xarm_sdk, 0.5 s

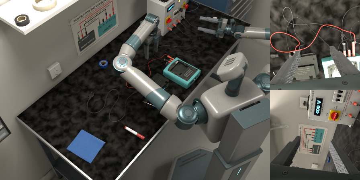R 703 -258 220, 72 69 0, 0 0 -100, 78. L 642 146 168, 0 0 -100, 40 -92 0, 80. Base. Camera -600 790 1501, 59 -25 -77, -42 -91 -3
right.set_servo_cartesian([703.3, -257.9, 220.4, -89.8, 0.1, -46.4])
right.set_gripper_position(518)
left.set_servo_cartesian([641.6, 146.0, 167.8, -179.8, -0.2, 23.6])
left.set_gripper_position(531)
base.move(0.0, 0.0, 0.0)

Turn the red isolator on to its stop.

right.set_servo_cartesian([701.7, -257.4, 221.2, -89.8, 0.1, -46.4])
right.set_gripper_position(538)
left.set_servo_cartesian([641.7, 146.1, 167.7, -179.9, -0.2, 23.6])
base.move(0.1, 0.0, 0.0)
